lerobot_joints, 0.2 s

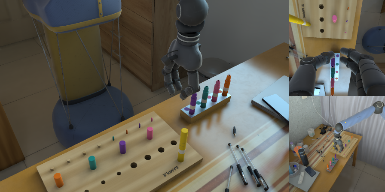R joints 115 11 -121 81 -69 30 -24, 860 -1 149, -5 0 -100, -100 -4 5, 16, tips 0 -19 177, 15 19 178, -15 20 178. Torso joints 552. Base. Camera 1369 -461 686, -65 42 -64, 54 84 0
{"j1.pos": 115.0, "j2.pos": 11.0, "j3.pos": -121.3, "j4.pos": 81.4, "j5.pos": -68.9, "j6.pos": 30.1, "j7.pos": -23.7, "grip.pos": 10, "thumb_x.pos": 0.0, "thumb_y.pos": -18.8, "thumb_z.pos": 176.8, "index_x.pos": 15.2, "index_y.pos": 19.0, "index_z.pos": 177.9, "middle_x.pos": -15.2, "middle_y.pos": 20.0, "middle_z.pos": 177.7, "t1.pos": 551.7, "forward.pos": 0.0, "left.pos": 0.0, "turn_left.pos": 0.0}

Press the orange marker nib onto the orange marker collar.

{"j1.pos": 115.3, "j2.pos": 15.9, "j3.pos": -122.3, "j4.pos": 86.0, "j5.pos": -68.0, "j6.pos": 28.3, "j7.pos": -24.3, "grip.pos": 8, "thumb_x.pos": 0.0, "thumb_y.pos": -16.8, "thumb_z.pos": 175.8, "index_x.pos": 15.2, "index_y.pos": 18.0, "index_z.pos": 177.9, "middle_x.pos": -15.2, "middle_y.pos": 19.0, "middle_z.pos": 177.7, "t1.pos": 551.5, "forward.pos": 0.0, "left.pos": 0.0, "turn_left.pos": 0.0}
